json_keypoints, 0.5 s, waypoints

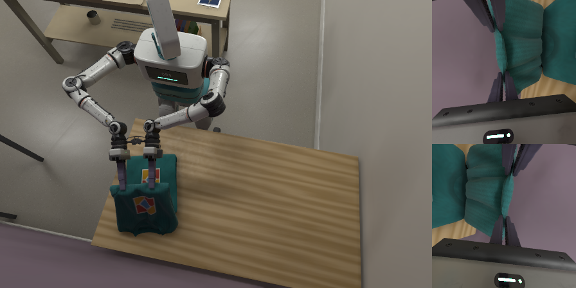R 697 -51 263, 89 31 -34, 33 9 94, 7. L 663 69 263, 92 21 -34, -33 -9 -94, 7. Base. Camera 871 404 1384, -38 -8 -92, -21 98 0
{"right": {"points": [590.3, -88.1, 304.3, 692.5, -52.6, 250.6, 701.5, -50.1, 276.4]}, "left": {"points": [553.1, 44.3, 303.8, 658.7, 67.8, 250.3, 667.6, 70.3, 275.7]}, "base": [0.0, 0.0, 0.000]}

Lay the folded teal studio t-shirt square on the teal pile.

{"right": {"points": [458.5, -125.0, 178.9, 554.8, -91.1, 114.2, 566.3, -87.9, 138.8]}, "left": {"points": [420.6, 7.5, 178.6, 521.1, 29.3, 115.6, 531.4, 32.2, 137.7]}, "base": [-0.2, 0.0, 0.000]}
